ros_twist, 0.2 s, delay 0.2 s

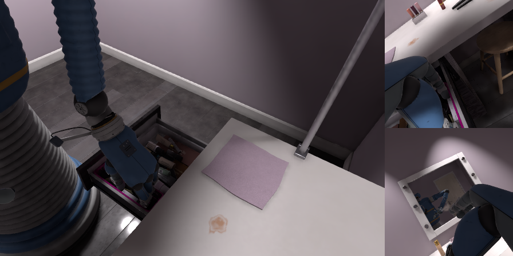R 671 -191 391, 77 59 -25, 63 -66 40, 154, tips 26 -17 196, 37 167 199, 7 168 200, -22 168 194. L 647 118 64, -8 1 -100, -100 0 8, 44, tips 27 -26 198, 27 -122 200, 11 -70 120, -18 -65 107. Camera 1010 -148 775, -37 61 -70, 83 56 5

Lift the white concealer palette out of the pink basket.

right_twist: {linear: {x: 0.002, y: 0.001, z: -0.001}, angular: {x: 0.00, y: 0.00, z: 0.00}}
right_gripper: {position: 0.154}
right_thumb: {thumb_x: 0.000, thumb_y: 0.000, thumb_z: 0.000}
right_index: {index_x: 0.000, index_y: 0.000, index_z: 0.000}
right_middle: {middle_x: 0.000, middle_y: 0.000, middle_z: 0.000}
right_ring: {ring_x: 0.000, ring_y: 0.000, ring_z: 0.000}
left_twist: {linear: {x: 0.002, y: -0.001, z: 0.004}, angular: {x: 0.02, y: -0.08, z: 0.00}}
left_gripper: {position: 0.045}
left_thumb: {thumb_x: 0.000, thumb_y: 0.000, thumb_z: 0.000}
left_index: {index_x: 0.000, index_y: 0.000, index_z: 0.000}
left_middle: {middle_x: 0.000, middle_y: 0.000, middle_z: 0.000}
left_ring: {ring_x: 0.000, ring_y: 0.000, ring_z: 0.000}
